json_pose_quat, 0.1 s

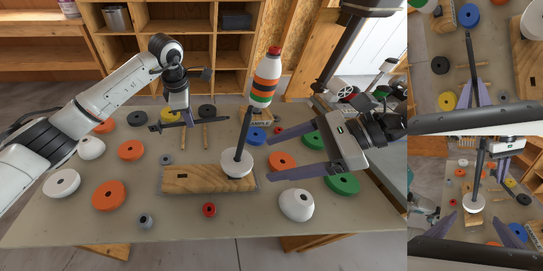R 397 -179 147, 18 70 -69, 97 -24 0, 107. L 577 48 112, 20 -14 -97, -98 -6 -19, 15. Base. Head 0 46. Camera 150 0 489, 69 0 -72, 0 -100 0
{"right": {"position": [0.397, -0.179, 0.147], "rotation": [0.241, -0.724, -0.567, -0.310], "gripper": 0.107}, "left": {"position": [0.577, 0.048, 0.112], "rotation": [0.020, -0.717, 0.686, -0.121], "gripper": 0.015}, "base": [0.000, 0.000, 0.000], "head": [0.001, 0.810]}

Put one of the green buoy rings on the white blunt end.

{"right": {"position": [0.396, -0.228, 0.136], "rotation": [0.238, -0.731, -0.561, -0.307]}, "left": {"position": [0.585, 0.051, 0.129], "rotation": [-0.043, -0.714, 0.677, -0.175], "gripper": 0.000}}
